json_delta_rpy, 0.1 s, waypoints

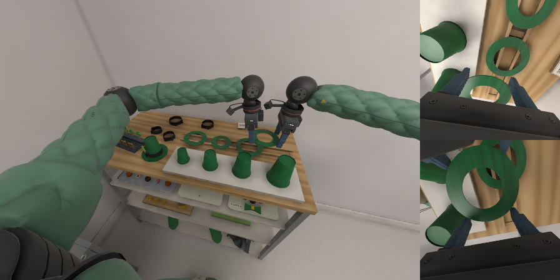R 672 -150 137, 0 5 -100, 100 -1 0, 80. L 672 -39 135, 1 -19 -98, 100 0 1, 81. Base. Head 14 39. Camera 147 19 519, 74 19 -64, 25 -97 0

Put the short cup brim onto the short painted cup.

{"right": {"position": {"x": -55.7, "y": 97.3, "z": 14.3}, "rotation": {"roll": 0.6, "pitch": 0.0, "yaw": 0.4}}, "left": {"position": {"x": -53.2, "y": 87.6, "z": 14.8}, "rotation": {"roll": -0.2, "pitch": 0.8, "yaw": 0.7}}, "base": {"forward": 0.0, "left": -0.1, "turn_left": 0.0}, "head": {"pan": 0.1, "tilt": 0.0}}
